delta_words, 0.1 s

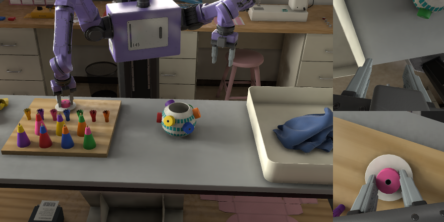R -439 889 1484, -11 97 23, 90 0 43, 40. L 230 684 1469, 0 100 0, -91 0 42, 58. Base. Camera 940, 0 53 85, 100 0 0

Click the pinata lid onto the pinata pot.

R up 1 close 5 L right 0 B500500500
